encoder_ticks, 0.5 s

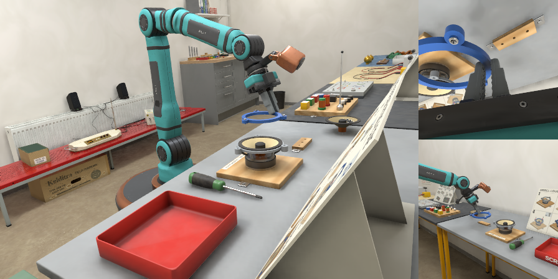R joints -8 -7 115 -4 43 9, 671 71 124, 47 2 -88, -2 100 1, 11. Camera 1368 -647 346, -80 53 -30, 57 82 -8
1961,1970,3362,2005,2543,2147,11

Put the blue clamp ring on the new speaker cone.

2051,2046,3230,2032,2599,2091,0
